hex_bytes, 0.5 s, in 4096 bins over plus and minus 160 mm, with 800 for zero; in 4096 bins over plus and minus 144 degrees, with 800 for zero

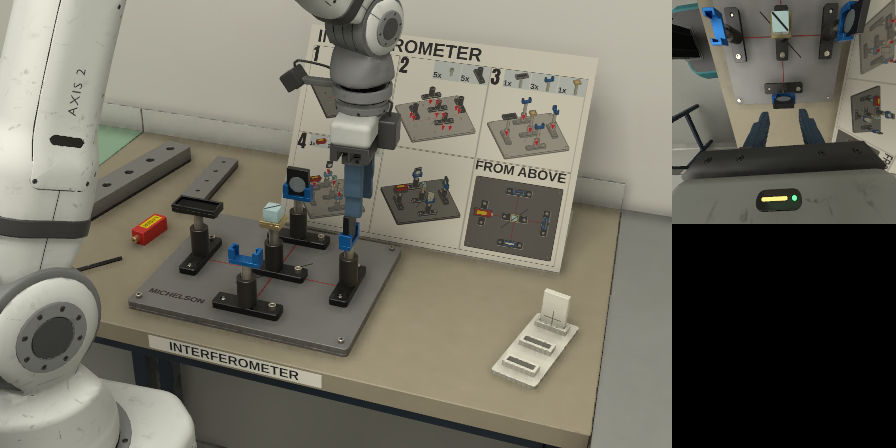R 36 519 966, 0 100 0, 27 0 96, 42. Base. Camera 670, 1 50 87, 100 -1 0

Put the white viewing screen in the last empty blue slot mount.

23C7D79418047FF63597A800800800
